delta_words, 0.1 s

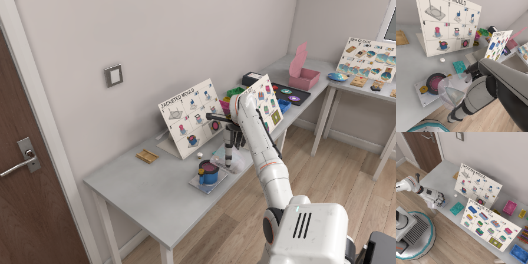R 133 710 895, -7 99 -16, 11 16 98, 117, tips 20 -7 178, 30 138 179, 6 125 179, -17 129 173, -39 131 153. Base. Camera 879, 0 56 83, 100 -1 0

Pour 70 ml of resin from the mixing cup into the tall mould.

R right 0 close 15t500519503i500491502m500492500r500500500
